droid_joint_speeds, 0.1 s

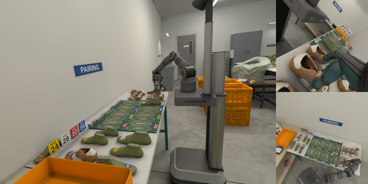R joints 62 50 24 83 8 76 -137, 378 -230 75, 0 0 -100, -3 100 0, 69, tips 13 -2 105, 18 80 105, 3 80 105. Torso joints 587. Base. Camera 147 1282 464, 27 -93 -24, -96 -26 -9

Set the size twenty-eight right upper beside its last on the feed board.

[-0.04, 0.21, -0.04, -0.05, -0.04, -0.15, -0.04, 0.14, 0.000, 0.000, 0.000, 0.000, 0.000, 0.000, 0.000, 0.000, 0.000, 0.000, 0.000, 0.000, 0.00]
